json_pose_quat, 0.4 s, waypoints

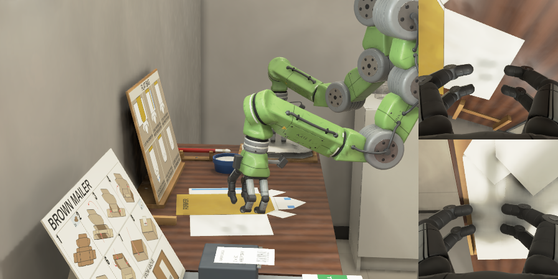R 366 -510 28, 0 -1 -100, -1 100 -1, 41, tips 18 -30 131, 18 27 130, -18 27 130, -18 -29 131. L 440 273 51, 15 0 -99, -43 90 -7, 44, tips 18 30 131, 18 -30 131, -18 -30 131, -18 29 131. Base. Camera 359 1881 617, 10 -97 -24, -99 -10 0
{"right": {"position": [0.366, -0.510, 0.028], "rotation": [0.002, 0.005, -1.000, 0.004], "gripper": 0.041, "thumb": [0.018, -0.030, 0.131], "index": [0.018, 0.027, 0.130], "middle": [-0.018, 0.027, 0.130], "ring": [-0.018, -0.029, 0.131]}, "left": {"position": [0.440, 0.273, 0.051], "rotation": [0.074, -0.224, 0.972, -0.017], "gripper": 0.044, "thumb": [0.018, 0.030, 0.131], "index": [0.018, -0.030, 0.131], "middle": [-0.018, -0.030, 0.131], "ring": [-0.018, 0.029, 0.131]}, "base": [0.000, 0.000, 0.000]}

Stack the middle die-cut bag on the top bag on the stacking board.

{"right": {"position": [0.368, -0.517, 0.017], "rotation": [0.003, 0.001, -1.000, 0.003], "gripper": 0.026, "thumb": [0.018, -0.026, 0.129], "index": [0.018, 0.021, 0.128], "middle": [-0.018, 0.020, 0.128], "ring": [-0.018, -0.021, 0.128]}, "left": {"thumb": [0.018, 0.030, 0.132], "ring": [-0.018, 0.030, 0.131]}}
